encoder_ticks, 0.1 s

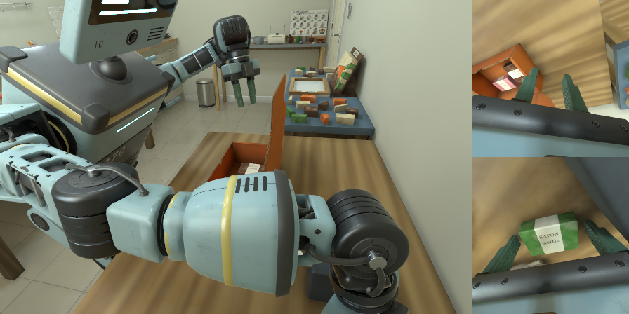R joints 129 25 -99 36 90 -80 41, 744 -356 20, 18 -11 -98, 50 87 0, 106. L joints 150 57 -86 123 108 -90 30, 443 216 170, 20 -16 -97, 62 79 0, 40. Torso joints 285. Base. Camera 642 -556 438, -26 82 -51, 96 28 -5
3520,2328,925,2458,3069,1134,2519,106,3755,2701,1065,3445,3276,1024,2388,40,285,0,0,2048

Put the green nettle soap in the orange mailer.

3519,2320,926,2440,3072,1128,2510,74,3755,2701,1065,3445,3276,1024,2388,40,285,0,0,2048
